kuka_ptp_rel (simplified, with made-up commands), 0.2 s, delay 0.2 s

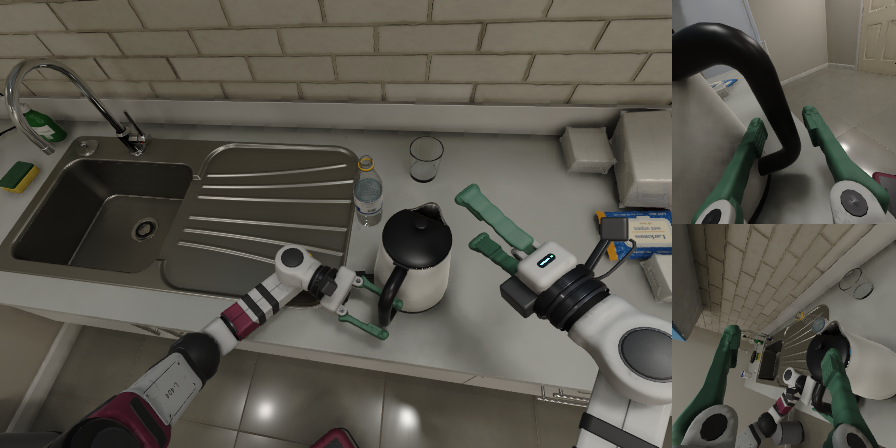R joints 75 -6 30 -100 63 4, 575 195 336, 11 97 -23, 21 -25 -95, 100. L joints 7 31 68 -63 74 -101, 451 220 90, 41 -90 -13, -91 -41 -1, 46. Torso joints 839. Camera 332 88 741, 21 47 -86, 81 -58 -12

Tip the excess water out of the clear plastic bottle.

R: GRIP(100.0)
L: PTP_REL {A1 -1.68, A2 2.83, A3 -0.19, A4 3.99, A5 0.78, A6 -0.12}
